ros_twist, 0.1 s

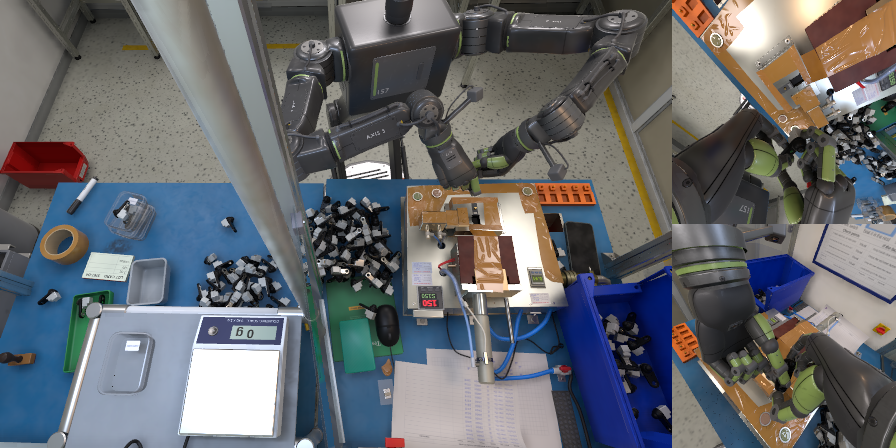R 427 54 238, -9 37 -92, 99 17 -3, 33, tips 15 13 112, 16 79 110, 6 44 66, -10 40 59, -21 41 53. L 416 56 248, -19 -89 -41, 1 -42 91, 0, tips 14 -37 125, 16 -57 126, 6 -44 68, -10 -42 60, -21 -40 55. Base. Camera 813 -326 1014, -41 7 -91, 24 97 -3

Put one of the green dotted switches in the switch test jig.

right_twist: {linear: {x: 0.000, y: 0.000, z: 0.000}, angular: {x: 0.00, y: 0.00, z: 0.00}}
right_gripper: {position: 0.019}
right_thumb: {thumb_x: 0.000, thumb_y: 0.000, thumb_z: 0.000}
right_index: {index_x: 0.000, index_y: 0.000, index_z: 0.000}
right_middle: {middle_x: 0.000, middle_y: 0.000, middle_z: 0.000}
right_ring: {ring_x: 0.000, ring_y: 0.000, ring_z: 0.000}
right_little: {little_x: 0.000, little_y: 0.000, little_z: 0.000}
left_twist: {linear: {x: 0.000, y: 0.000, z: 0.000}, angular: {x: 0.00, y: 0.00, z: 0.00}}
left_gripper: {position: 0.006}
left_thumb: {thumb_x: 0.004, thumb_y: 0.020, thumb_z: -0.001}
left_index: {index_x: -0.001, index_y: -0.020, index_z: -0.005}
left_middle: {middle_x: 0.000, middle_y: -0.001, middle_z: 0.010}
left_ring: {ring_x: 0.000, ring_y: 0.000, ring_z: 0.011}
left_little: {little_x: 0.002, little_y: 0.000, little_z: 0.014}
cmd_vel: {linear: {x: 0.000, y: 0.000}, angular: {z: 0.00}}
